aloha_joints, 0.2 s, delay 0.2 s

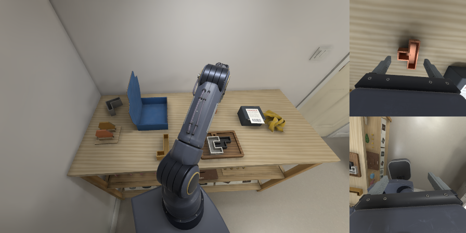R joints -9 9 14 78 -21 101 21, 398 -199 1263, 0 0 -100, 0 -100 0, 110. L joints 31 46 -23 54 2 67 23, 473 606 940, 0 0 -100, 93 -36 0, 91. Torso joints 560. Base. Head 69 50. Camera 1 73 1569, 23 60 -77, 93 -36 0
[0.540, 0.809, -0.394, 0.950, 0.040, 1.167, 0.409, 0.82, -0.158, 0.149, 0.251, 1.366, -0.364, 1.763, 0.363, 1.00, 0.560, 0.000, 0.000, 0.000, 1.202, 0.872]

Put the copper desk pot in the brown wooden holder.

[0.545, 0.827, -0.393, 0.954, 0.042, 1.147, 0.411, 0.75, -0.158, 0.150, 0.251, 1.365, -0.364, 1.763, 0.364, 1.00, 0.560, 0.000, 0.000, 0.000, 1.202, 0.871]
